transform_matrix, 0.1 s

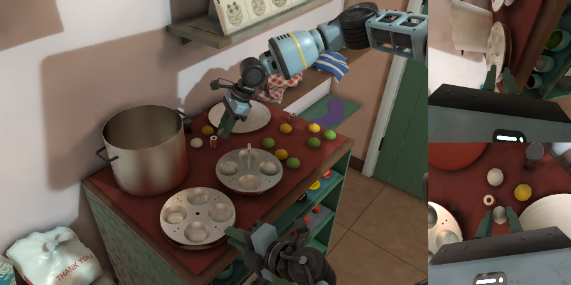R 594 -375 49, 37 23 -90, 53 -85 0, 31. L 454 9 49, 84 -42 -33, -29 15 -94, 16. Base. Camera 304 495 699, 28 -75 -60, -95 -32 -4
right matrix: 0.761 0.533 0.370 0.594 0.480 -0.846 0.232 -0.375 0.436 0.001 -0.900 0.049; gripper: 0.031
left matrix: -0.449 -0.293 0.844 0.454 -0.894 0.147 -0.424 0.009 0.000 -0.945 -0.328 0.049; gripper: 0.016
base: 0.000 0.000 0.000

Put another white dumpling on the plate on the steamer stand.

right matrix: 0.761 0.534 0.367 0.566 0.480 -0.845 0.234 -0.356 0.435 -0.001 -0.900 0.071; gripper: 0.030
left matrix: -0.449 -0.293 0.844 0.453 -0.894 0.147 -0.424 0.009 0.000 -0.945 -0.328 0.049
